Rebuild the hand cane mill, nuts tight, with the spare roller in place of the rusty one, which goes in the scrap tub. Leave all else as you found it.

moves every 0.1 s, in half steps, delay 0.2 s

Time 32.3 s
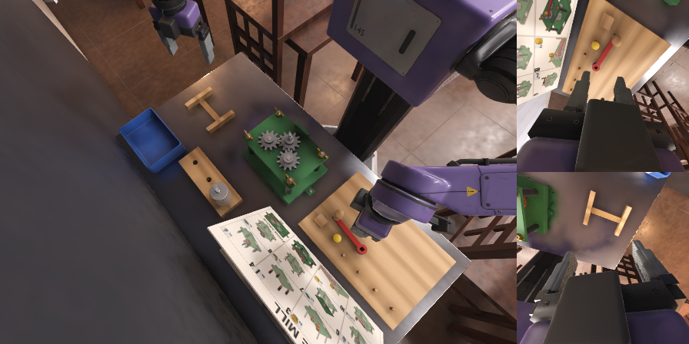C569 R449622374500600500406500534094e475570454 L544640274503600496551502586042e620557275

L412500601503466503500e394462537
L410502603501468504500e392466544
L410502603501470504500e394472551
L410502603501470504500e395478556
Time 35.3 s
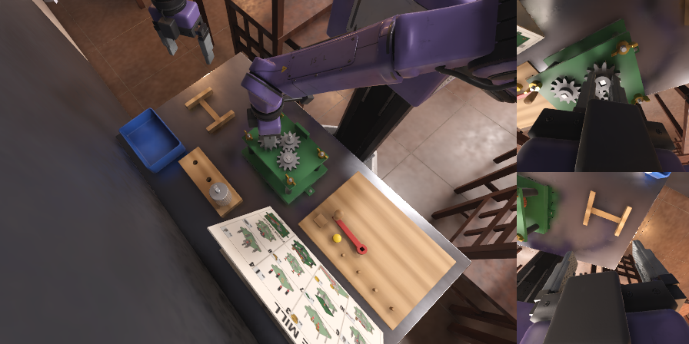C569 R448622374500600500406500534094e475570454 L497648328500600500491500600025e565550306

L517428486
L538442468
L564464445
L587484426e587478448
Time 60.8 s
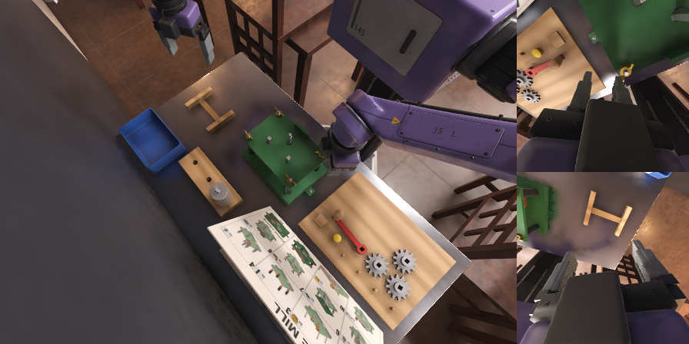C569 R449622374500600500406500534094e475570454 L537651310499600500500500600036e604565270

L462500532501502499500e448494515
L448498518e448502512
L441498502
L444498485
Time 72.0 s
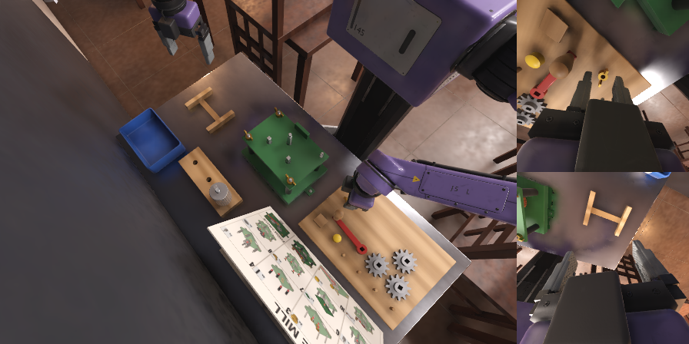C569 R449622374500600500406500534094e475570454 L553672292500600500532500595037e625585263

L474372520500492500500e493450513
L457380531500490497500e460434511
L433400546500488497500
L413422560500486497500
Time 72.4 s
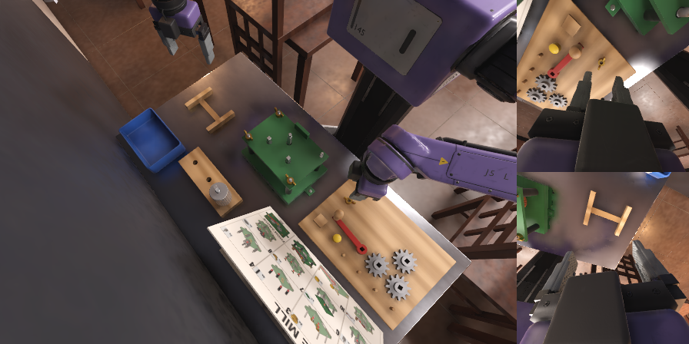C569 R449622374500600500406500534094e475570454 L549650295499600500527501596037e626577266

L398448570500484500500
L392470575500484500500e368438537
L388486580501486501500e365458543
L386496581501488501500e367472547
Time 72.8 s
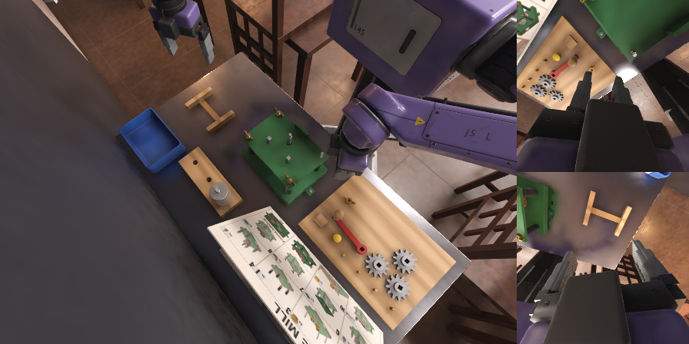C569 R449622374500600500406500534094e475570454 L534639306501600499518501598037e606563270

L386500581501488501500e371482554
L386502581501488501500e376492560
L386502581501488501500e383500567
L385500583501490504500e389506573
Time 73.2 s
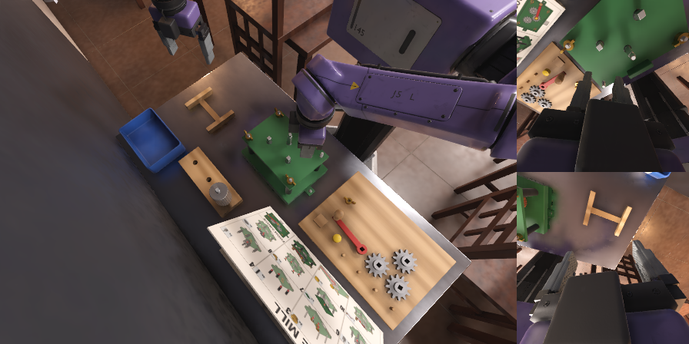C569 R449622374500600500406500534094e475570454 L515639319501600499510501599037e583559280

L385500580501490504500e395514578
L388502580500490503500e400522581
L395514576501490501500
L408528566501492501500
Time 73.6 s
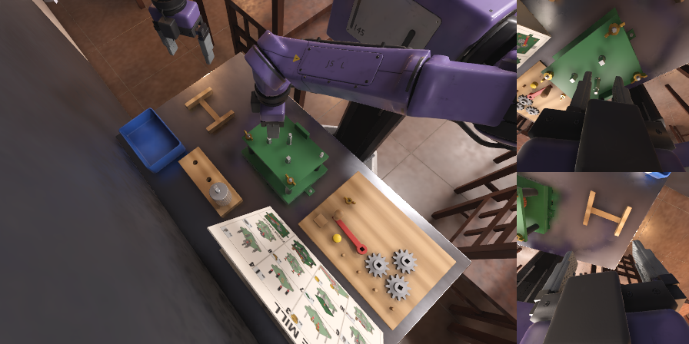C569 R449622374500600500406500534094e475570454 L495639332501600499504501600037e565561293

L436540546
L464544527
L486532511
hold
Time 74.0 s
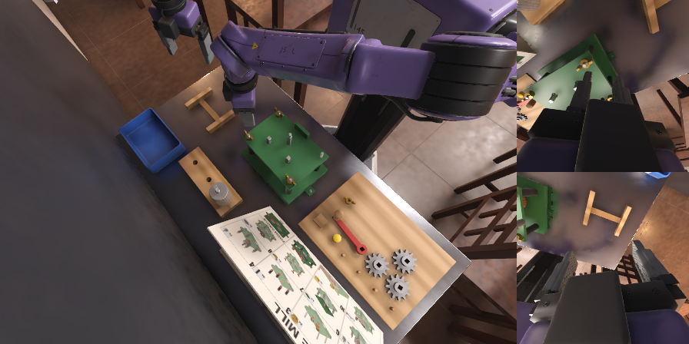C569 R448622374500600500406500534094e475570454 L483644342501600500501500600037e554567304

hold
L500502500
hold
hold
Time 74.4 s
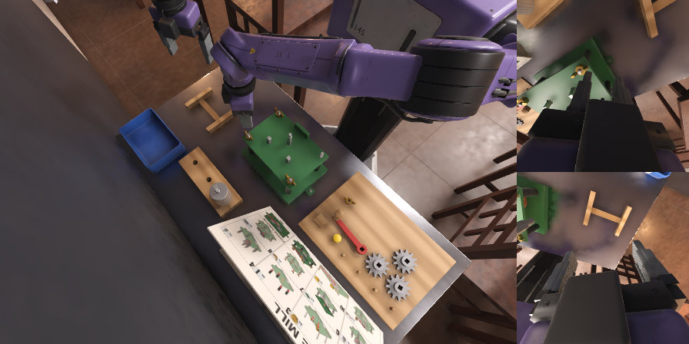C569 R449622374500600500406500534094e475570454 L482646342500600500501500600037e553568304

L499508499
L496518499499498501500
L494524500
L490524499
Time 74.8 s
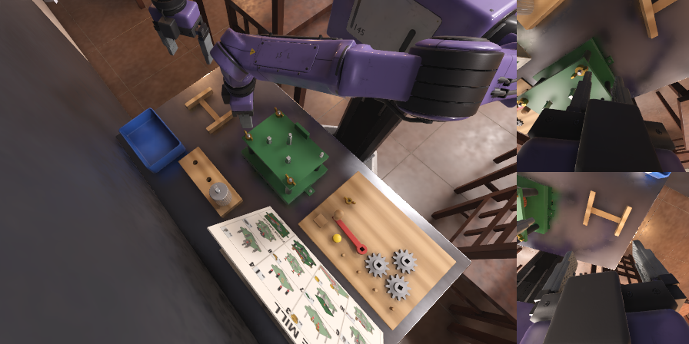C569 R449622374500600500406500534094e475570454 L482648342500600500500500600037e553568304

L477516494501500501500e489524503
L465510487e484530507
L459510476e486530503
L466510466e493520496
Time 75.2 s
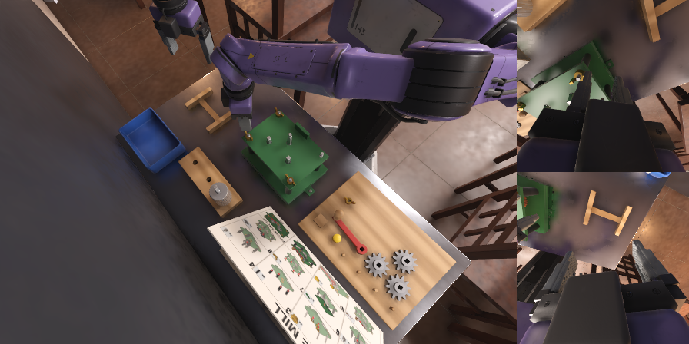C569 R450621375500600500406500534094e475570454 L480650341500600499499501600037e551571305

L488510459e506508480
L513510462e519496468
L538510468e527488459
L555510476
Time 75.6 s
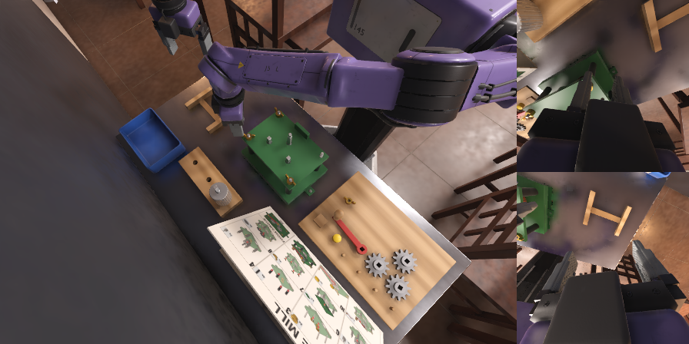C569 R448622375500600500406500534094e475570454 L476649336500600500499500600036e551573303

L562510492
L562510509
L549510524
L534510534
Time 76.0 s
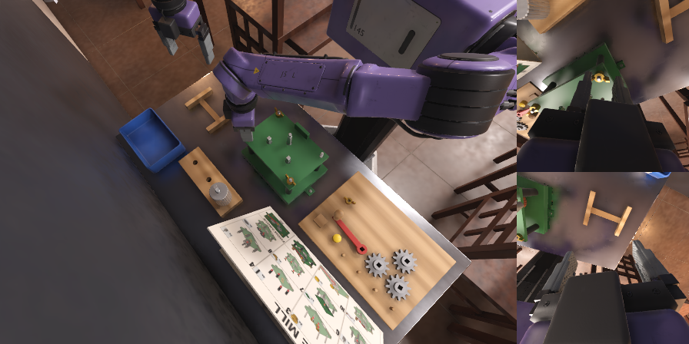C569 R449622374500600500406500534094e475570454 L485649333498600499500501600037e557568298

L510510538
L493510541e477512522
L470510538e469524528
L450508529e466532528
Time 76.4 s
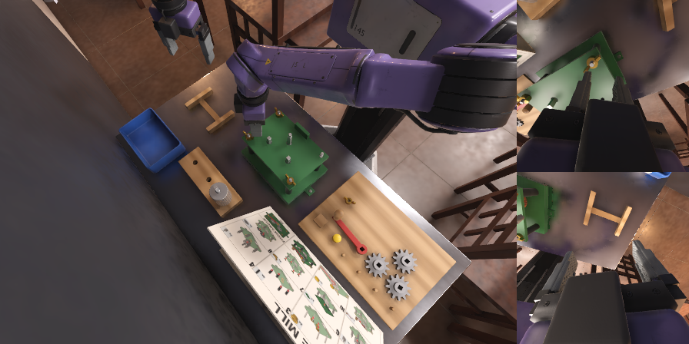C569 R449621374500600500406500534094e475570454 L488650338499600498499502600037e557566300

L442502509e470530527
L445498492e474530522
L459498476
L472498466
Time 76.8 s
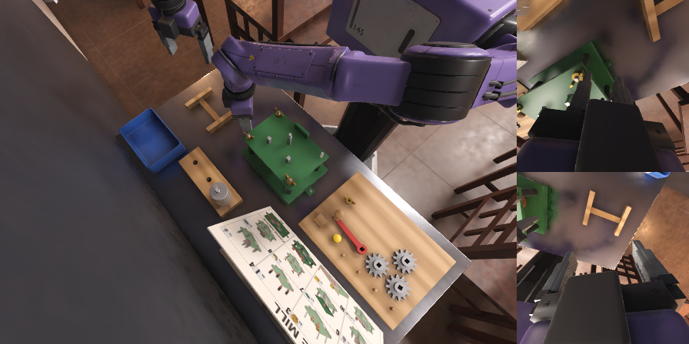C569 R448622375500600500406500534094e475570454 L479651342500600500500500600037e551571305

L490498459
L509500460
L530500465
L547500474
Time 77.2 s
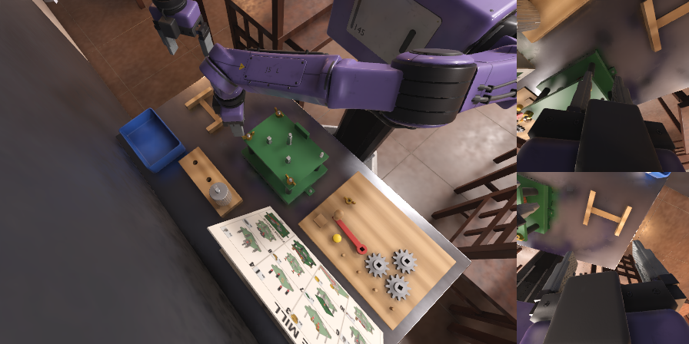C569 R449622375500600500406500534094e475570454 L476651336500600500500500600036e551573304

L558500488e533476465
L561500505e530476471
L551498520e520480486
L535498533e508482500
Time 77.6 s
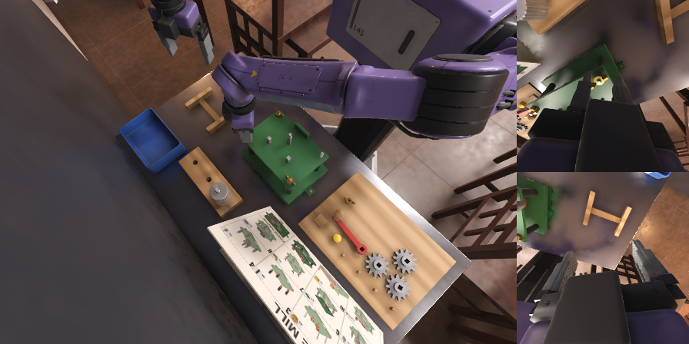C569 R448622374500600500406500534094e475570454 L485651333499600500500500600037e556569297

L514500540e496492516
L493500541e484500524
L473500535e473512532
L456498529e469522534
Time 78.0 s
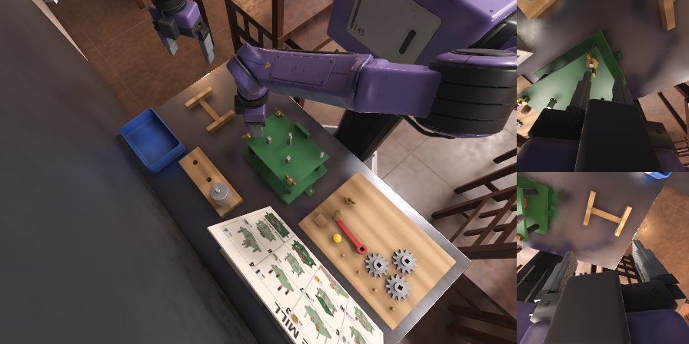C569 R449622374500600500406500534094e475570454 L488651338499600500500500600037e557567299

L446498514
L442498501
L448500481
L462502470
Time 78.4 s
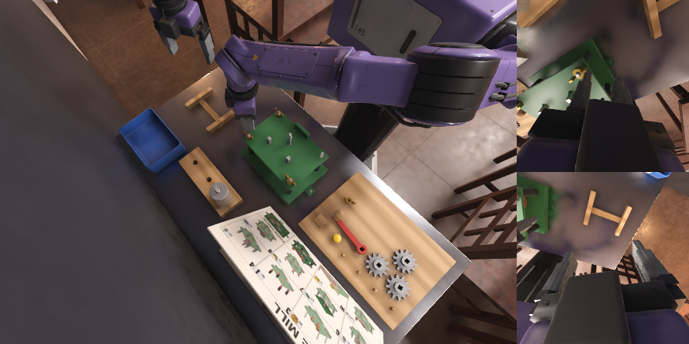C569 R449622374500600500406500534094e475570454 L480650342500600500500500600036e551571304

L485500462
L505500459
L524500462
L541500468e530482459
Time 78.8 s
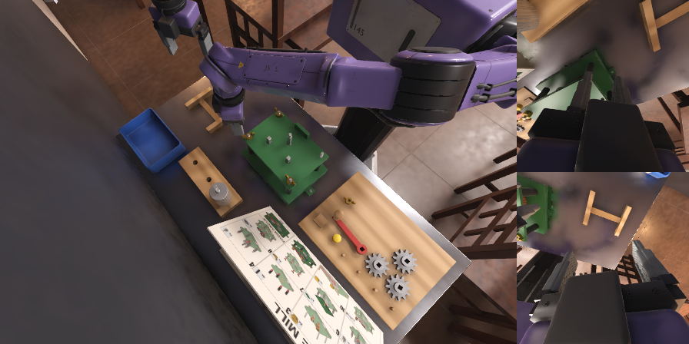C569 R449622375500600500406500534094e475570454 L476650337500600500500500600036e551573304

L554500483e534476461
L559500498e531474469
L552498516e521476485
L538498527e511482497
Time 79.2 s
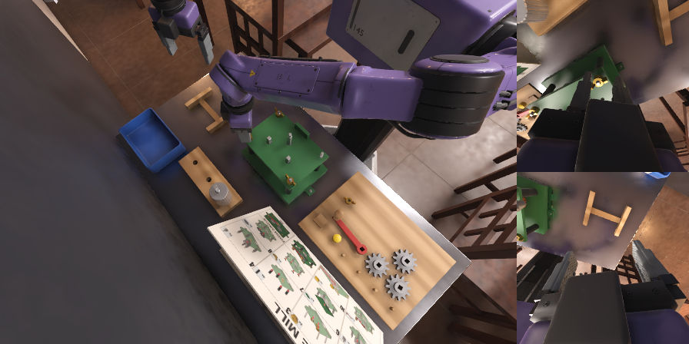C569 R448622374500600500406500534094e475570454 L484651333499600500500500600037e556569298

L521500524
L508500514
hold
hold
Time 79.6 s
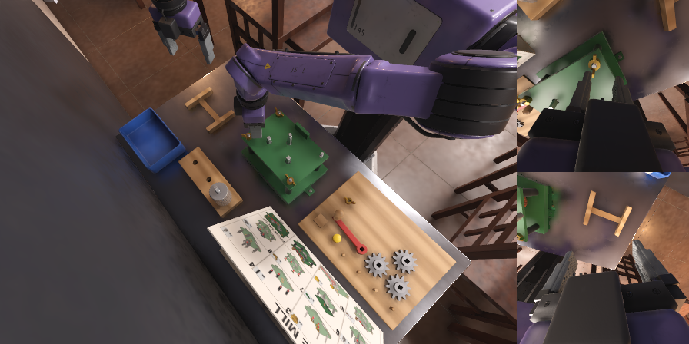C569 R448622374500600500406500534094e475570454 L488650336499600500500500600037e558567297

hold
hold
L498500518
L493500530
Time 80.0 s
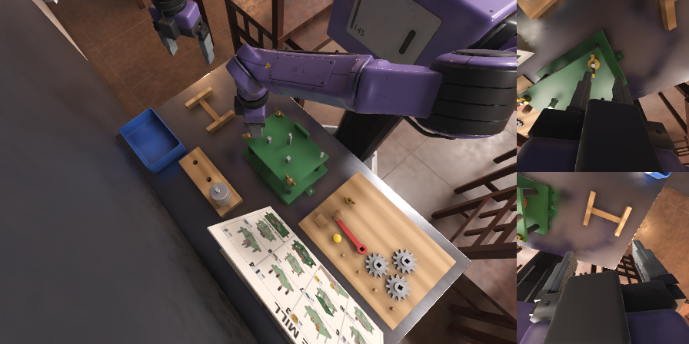C569 R449622374500600500406500534094e475570454 L489650336499600500500500600037e558567297

L479500535
L462498532
L449498519
L442498504
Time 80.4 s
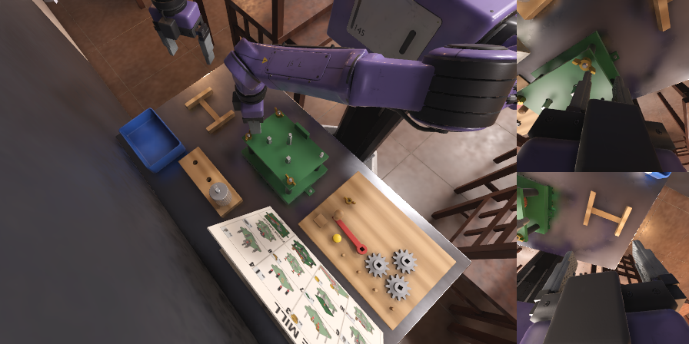C569 R449622374500600500406500534094e475570454 L486650341500600500500500600037e555567302

L445500487e476532518
L456502473e484528507
L478500463e497516491
L498498458e509502480
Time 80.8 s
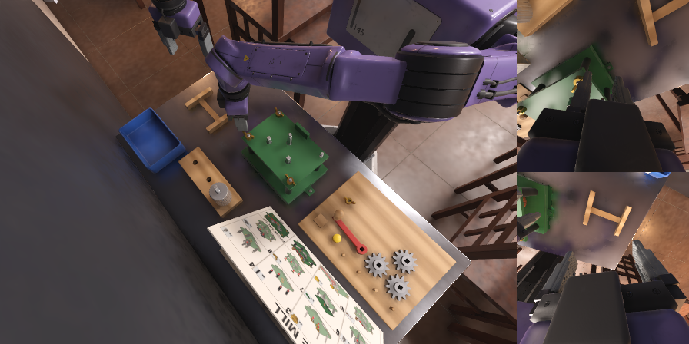C569 R448622375500600500406500534094e475570454 L477650340500600500500500600036e550572306

L520498461e519492468
L537500466
L550500479
L558500493
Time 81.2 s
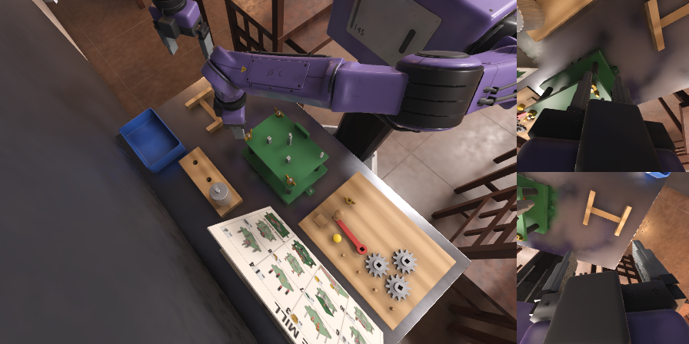C569 R448622375500600500406500534094e475570454 L478650334499600500500500600036e553572301

L558498510
L548498526
L527498536
L507500541e491498517
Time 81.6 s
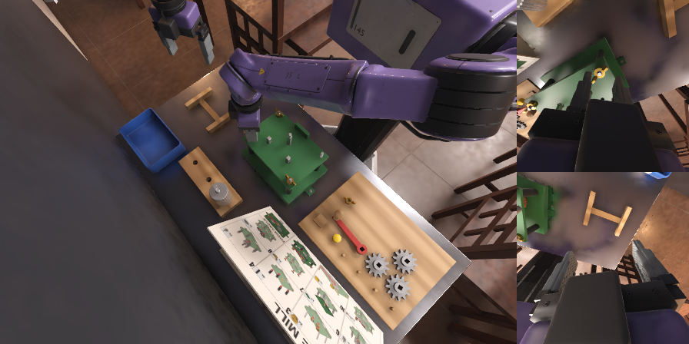C569 R449622374500600500406500534094e475570454 L488650334499600500500500600037e558567297

L486500539e479510524
L467500535e471518531
L452498522e467524532
L443500508e469530531
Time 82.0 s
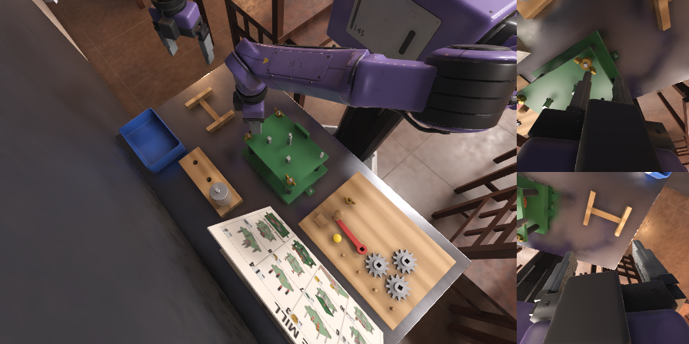C569 R449622374500600500406500534094e475570454 L487650341499600500500500600037e555567301

L442500492
L452500477
L471500464
L490498459
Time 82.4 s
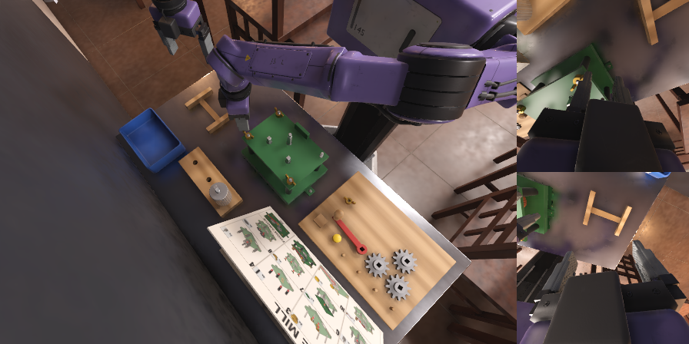C569 R448622375500600500406500534094e475570454 L477650341500600500500500600036e550572305

L513498459
L531500463
L547500476e531478461
L557500489e534476464
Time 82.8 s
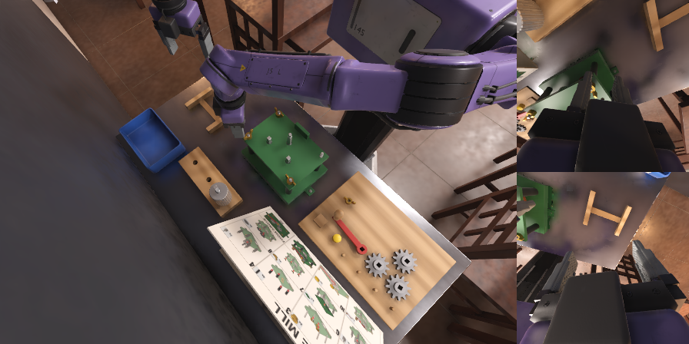C569 R448622375500600500406500534094e475570454 L478650335499600500500500600036e552572302

L558500508e527476476
L547498519e517480489
L521498513
L494500500
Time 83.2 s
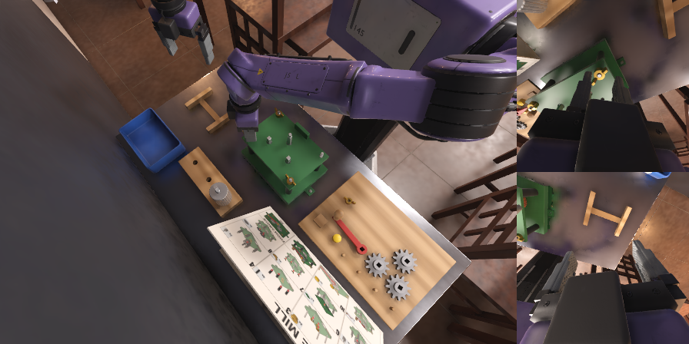C569 R449622374500600500406500534094e475570454 L487650334499600500500500600037e557568297

L476502484
L469504477
L476512481
L486518489
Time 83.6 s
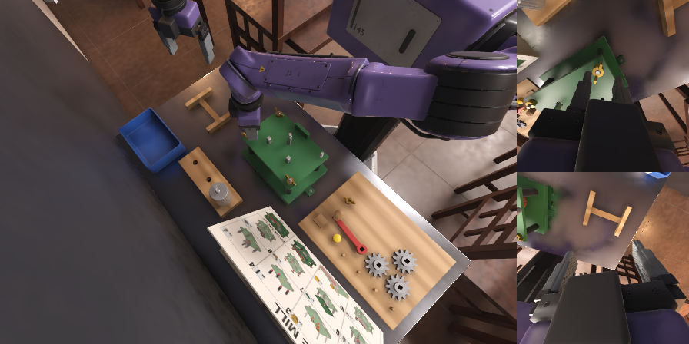C569 R448622374500600500406500534094e475570454 L484650333499600500500500600037e556569298

L493516496
hold
hold
hold
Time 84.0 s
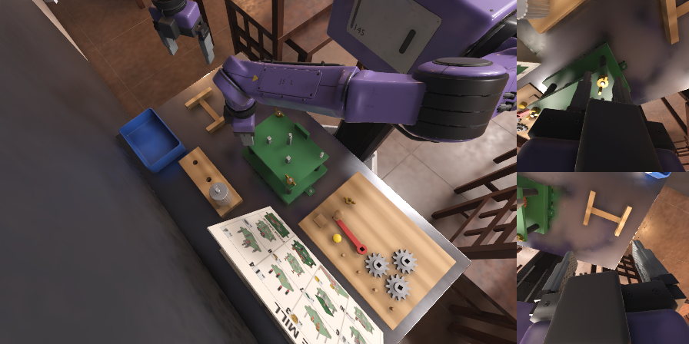C569 R449622374500600500406500534094e475570454 L482652332500600500500500600037e555571298

hold
L500500500500500500464
hold
L500500500
hold
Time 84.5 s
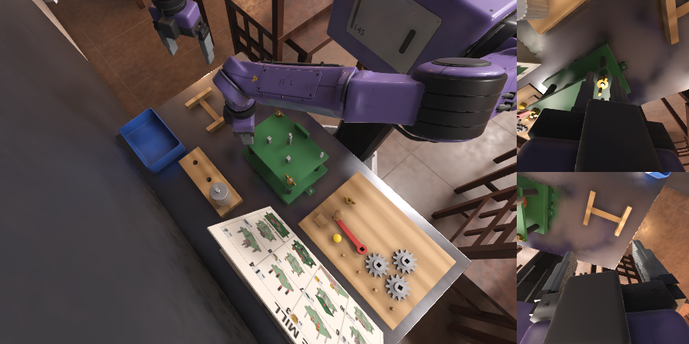C569 R449622374500600500406500534094e475570454 L482652332499600500500500600017e555571298

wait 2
L501490499
L500476500
L500456500
L503440500e511478500
L513434493e523472492
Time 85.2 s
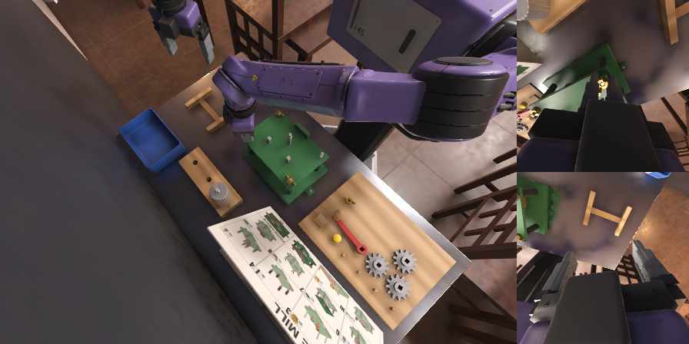C569 R448622374500600500406500534094e475570454 L482650332499600500500500600017e555569298

L531440480500502500500e536468476
L557456464500504500500e554466458
L584476446499506499500e574470438
L602490433500508497500e590476429
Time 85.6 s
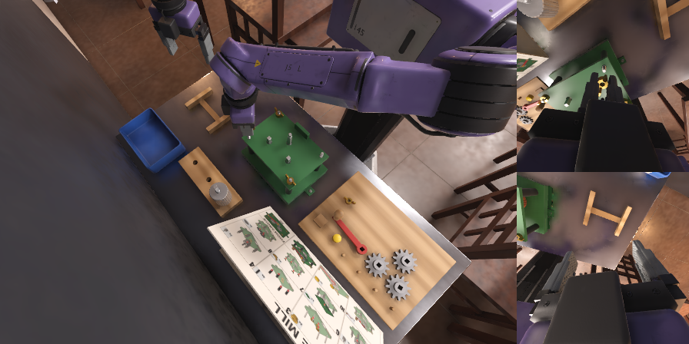C569 R448622374500600500406500534094e475570454 L485640330499600500500500600017e561564295

L611498427500508497500e601484426
L614500427500508497500e607490429
L614500427500508497500e612498434
L614500427500508497500e618504440
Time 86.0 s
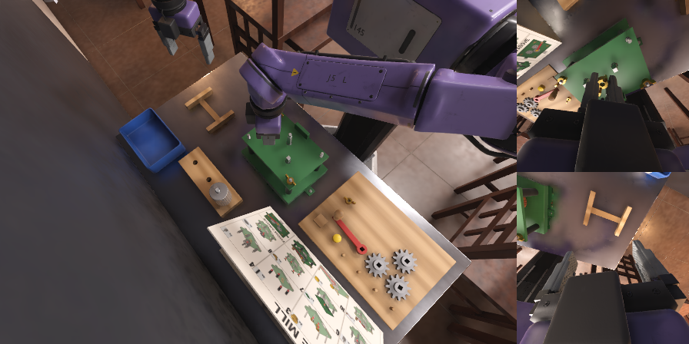C569 R449622374500600500406500534094e475570454 L502638319499600500505500600017e578560282

L614502427500508497500e622512447
L614502427500508497500e625522453
L614502427500510497500
L614500427499510499500
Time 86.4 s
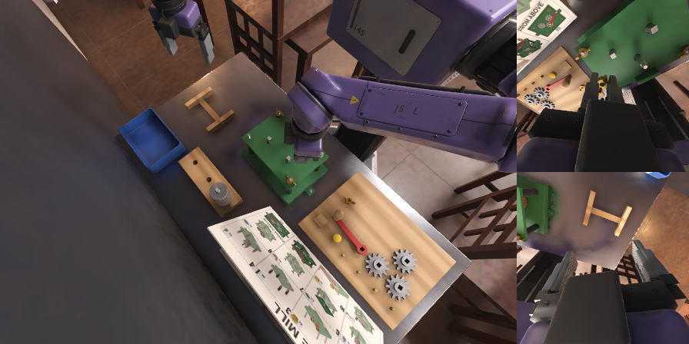C569 R449622374500600500406500534094e475570454 L521638306499600500510500600017e599562272

L614500427499508499500
L614500427499508499500e640568486
L614502427500508497500e637588494
L615502429500510497500
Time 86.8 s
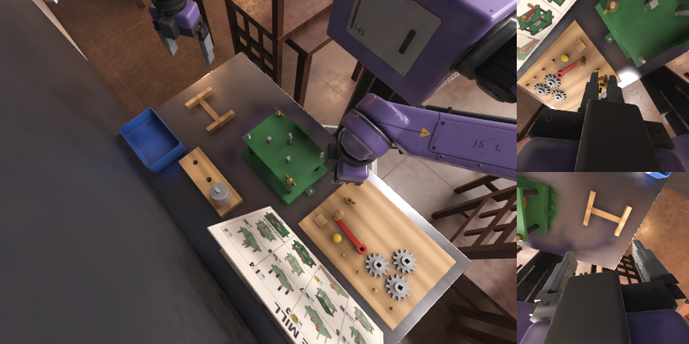C569 R449622374500600500406500534094e475570454 L540637293498600500515500599017e623570268

L614502427500510497500
L611510430500512497500
L609522432499512496500
L601546437499512496500
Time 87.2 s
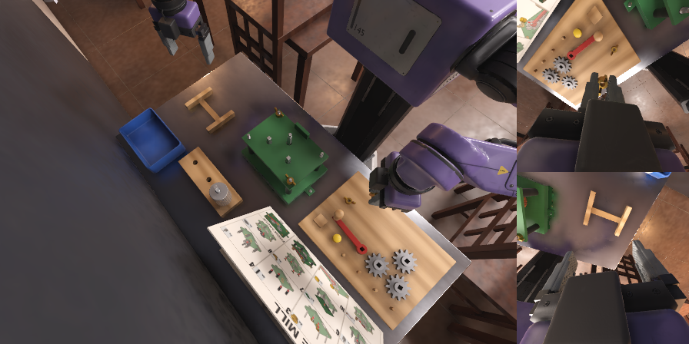C569 R449622374500600500406500534094e475570454 L560637281498600500520500598017e646591270

L585572444499512496500
L564600460499510496500
L540618475497508497500
L520628489499508499500
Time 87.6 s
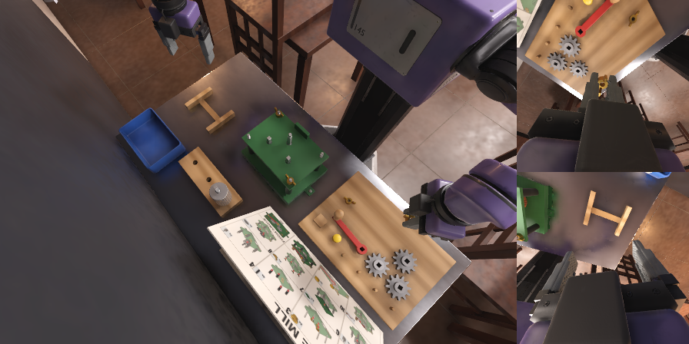C569 R449622374500600500406500534094e475570454 L576646270499600501527500596017e658615279

L507630496499508499500e508580548
L503620500499508499500e501578547
L501602501e497568542
L501578501499504501500e498548535
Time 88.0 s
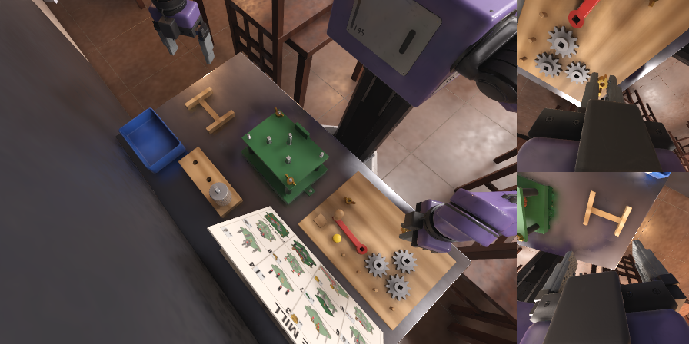C569 R449622374500600500406500534094e475570454 L579667268500600500532500595017e659629288

L501558501e498534527
L501538501e498522518
hold
hold
